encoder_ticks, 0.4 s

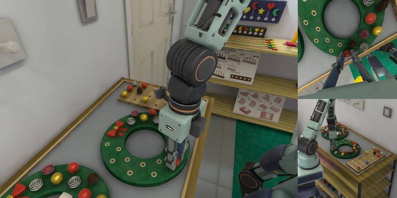R joints -31 38 22 117 -28 29 74, 308 325 61, 0 0 -100, 1 -100 0, 25. Torso joints 423. Base. Camera 173 592 471, 53 -61 -59, -75 -66 1
1693,2482,2297,3384,1725,2382,2885,25,423,0,0,2048

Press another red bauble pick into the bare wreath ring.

1694,2478,2299,3384,1727,2386,2883,40,424,0,0,2048
